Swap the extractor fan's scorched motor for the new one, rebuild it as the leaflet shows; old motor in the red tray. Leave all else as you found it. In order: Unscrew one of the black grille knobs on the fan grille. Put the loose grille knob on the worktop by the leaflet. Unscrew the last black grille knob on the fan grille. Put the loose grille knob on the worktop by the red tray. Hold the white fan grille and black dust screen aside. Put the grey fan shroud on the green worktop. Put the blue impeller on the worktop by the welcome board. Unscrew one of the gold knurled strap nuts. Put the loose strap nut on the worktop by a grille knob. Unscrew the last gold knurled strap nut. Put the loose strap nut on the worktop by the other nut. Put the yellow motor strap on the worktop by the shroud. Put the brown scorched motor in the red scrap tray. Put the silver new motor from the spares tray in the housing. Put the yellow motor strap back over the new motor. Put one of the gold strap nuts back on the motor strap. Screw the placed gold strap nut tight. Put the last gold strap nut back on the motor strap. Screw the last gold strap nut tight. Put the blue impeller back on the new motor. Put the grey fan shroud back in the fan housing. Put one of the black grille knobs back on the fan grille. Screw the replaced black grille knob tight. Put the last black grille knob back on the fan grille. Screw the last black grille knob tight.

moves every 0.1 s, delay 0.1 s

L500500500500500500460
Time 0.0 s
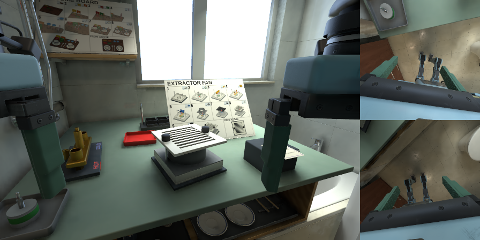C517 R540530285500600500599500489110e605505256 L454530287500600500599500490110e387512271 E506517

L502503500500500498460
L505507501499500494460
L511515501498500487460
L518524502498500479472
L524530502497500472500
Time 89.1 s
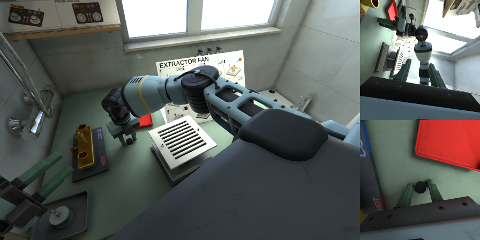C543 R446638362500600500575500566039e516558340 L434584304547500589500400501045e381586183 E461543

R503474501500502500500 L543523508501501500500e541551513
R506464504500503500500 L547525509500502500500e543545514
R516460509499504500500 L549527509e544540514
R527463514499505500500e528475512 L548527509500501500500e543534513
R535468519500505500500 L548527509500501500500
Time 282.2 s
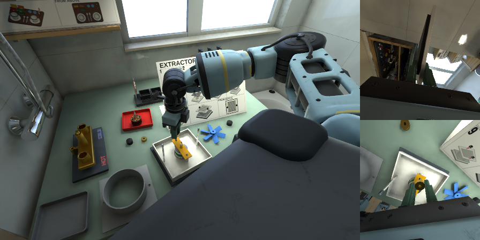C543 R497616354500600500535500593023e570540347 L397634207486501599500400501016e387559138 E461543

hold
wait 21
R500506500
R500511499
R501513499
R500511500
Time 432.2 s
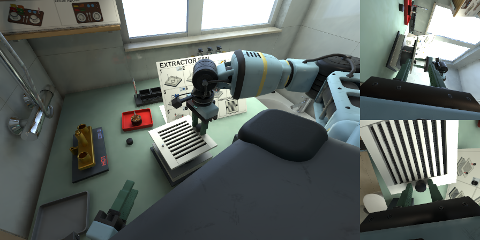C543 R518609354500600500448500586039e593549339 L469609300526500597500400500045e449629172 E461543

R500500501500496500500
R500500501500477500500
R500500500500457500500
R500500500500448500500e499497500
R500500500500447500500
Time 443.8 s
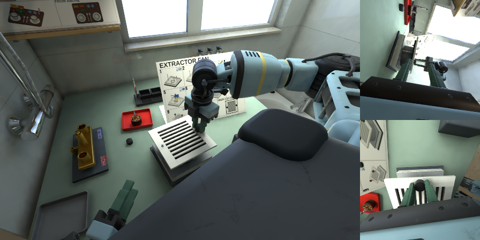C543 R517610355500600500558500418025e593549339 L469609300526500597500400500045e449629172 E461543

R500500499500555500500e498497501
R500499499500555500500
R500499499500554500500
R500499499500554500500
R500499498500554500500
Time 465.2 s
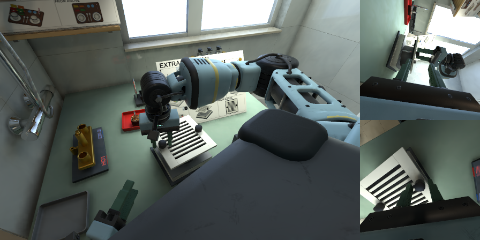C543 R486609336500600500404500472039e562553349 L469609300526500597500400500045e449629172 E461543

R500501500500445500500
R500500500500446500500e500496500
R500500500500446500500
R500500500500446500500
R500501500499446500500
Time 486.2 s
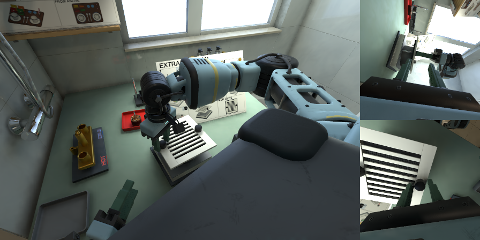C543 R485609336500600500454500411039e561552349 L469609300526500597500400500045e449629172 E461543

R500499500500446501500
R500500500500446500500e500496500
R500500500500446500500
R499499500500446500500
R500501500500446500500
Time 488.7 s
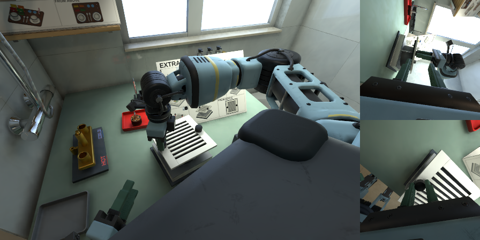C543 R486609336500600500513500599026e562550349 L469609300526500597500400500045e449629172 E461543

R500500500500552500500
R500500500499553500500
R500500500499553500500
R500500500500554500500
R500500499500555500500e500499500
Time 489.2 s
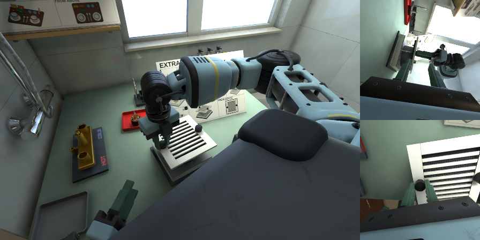C543 R486609336500600500586500551026e562550349 L469609300526500597500400500045e449629172 E461543

R500500499500554500500
R500500499500554500500
R499500499500554500500
R499500499500554500500e499500500
R499500499500554500500
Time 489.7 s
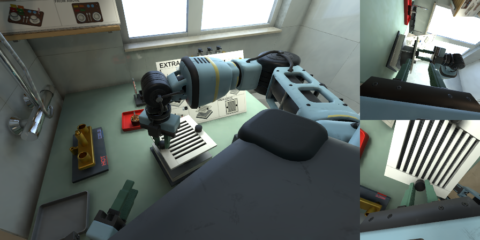C543 R486609336500600500589500454026e562551349 L469609300526500597500400500045e449629172 E461543

R499500500500554500500
R499500500500554500500
R499500500500554500500e499500500
R499500500500555500500
R499500500500555500500
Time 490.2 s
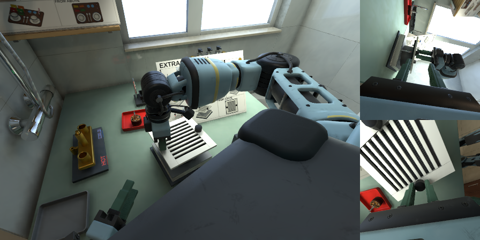C543 R486609336500600500510500400026e562552349 L469609300526500597500400500045e449629172 E461543

R499500500500554500500
R499500500500554500500e499500500
R499500501500554500500
R499500501500554500500
R499500501500555500500
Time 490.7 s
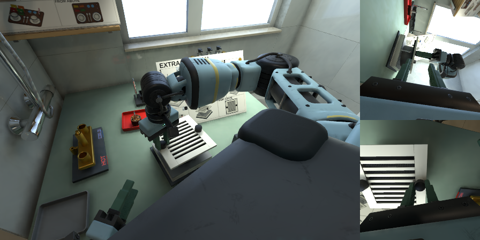C543 R486609336500600500421500439026e561552349 L469609300526500597500400500045e449629172 E461543

R499500501500556500500e500500500
R499500501500555500500
R499500501500555500500
R500500500500552500500
R499499500500533500500
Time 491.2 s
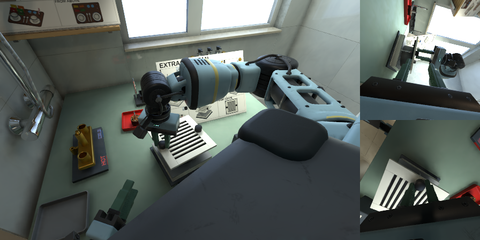C543 R485609336500600500406500534027e561554349 L469609300526500597500400500045e448629172 E461543

R499500500500513500500
hold
hold
R499500500500501500514
hold
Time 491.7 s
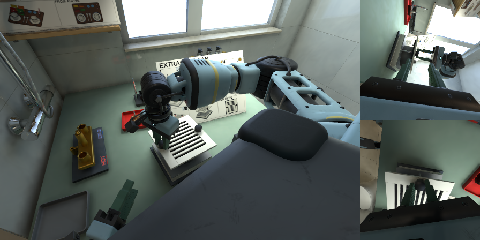C543 R485609336500600500419500559025e562554349 L469609300526500597500400500045e448629172 E461543

R500500500
hold
R501499500
R500495500
R500488500
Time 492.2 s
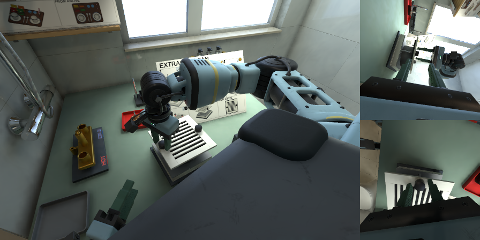C543 R485609336500600500420500560039e562554349 L469609300526500597500400500045e449629172 E461543

R501477500
R503467501e503483501
R512462504e511480500
R522462507e521482497
R533471511
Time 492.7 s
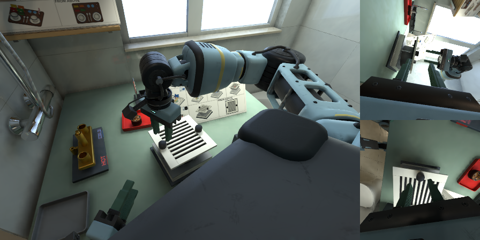C543 R488596336500600500420500560039e564547349 L469609300526500597500400500045e449629172 E461543

R540481513
R541493513
R535498511
R525500508
R515500504
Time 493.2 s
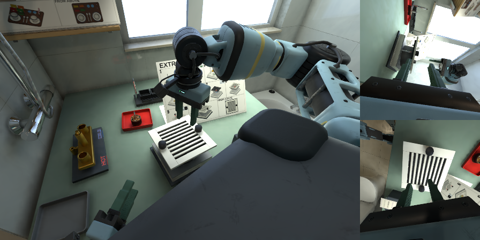C543 R507587343499600500420500560039e583545343 L469609300526500597500400500045e448629172 E461543

R507500502
R502500501
R501500501
hold
hold
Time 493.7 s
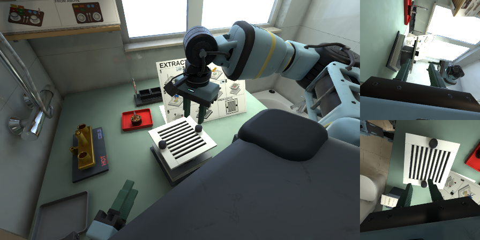C543 R511587344500600500420500560039e587545342 L469609300526500597500400500045e449629172 E461543

hold
hold
hold
hold
hold
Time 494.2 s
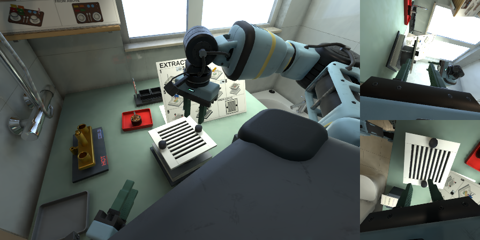C543 R511587344500600500420500560039e587545342 L469609300526500597500400500045e449629172 E461543

hold
hold
hold
hold
hold
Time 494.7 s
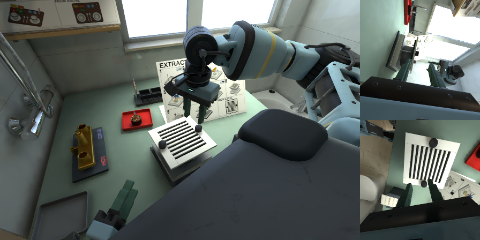C543 R511587344500600500420500560039e587545342 L469609300526500597500400500045e449629172 E461543

done
